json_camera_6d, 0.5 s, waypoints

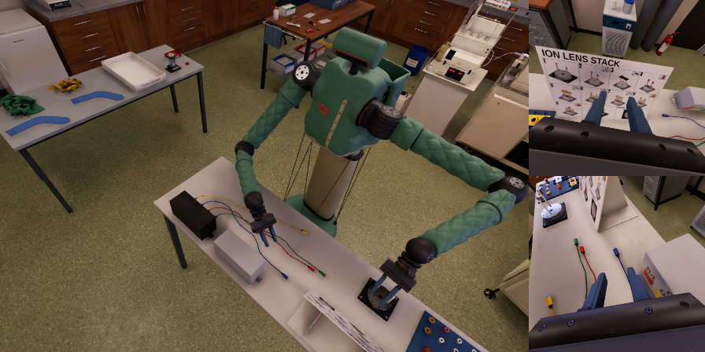R 30 304 1316, 37 92 15, -81 39 -44, 36. L 402 417 999, -60 78 15, -67 -60 44, 36. Base. Camera 1326, 8 -65 -75
{"right": {"position": [0.030, 0.304, 1.316], "rotation": [0.464, -0.045, -0.885, -0.805, 0.394, -0.443], "gripper": 0.036}, "left": {"position": [0.402, 0.417, 0.999], "rotation": [-0.436, -0.170, -0.884, -0.668, -0.597, 0.444], "gripper": 0.036}, "base": [0.000, 0.000, 0.000]}

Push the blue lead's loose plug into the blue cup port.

{"right": {"position": [0.074, 0.400, 1.321], "rotation": [0.474, -0.047, -0.879, -0.789, 0.420, -0.448], "gripper": 0.036}, "left": {"position": [0.408, 0.419, 0.996], "rotation": [-0.435, -0.170, -0.884, -0.669, -0.596, 0.444], "gripper": 0.036}, "base": [0.000, 0.000, 0.000]}
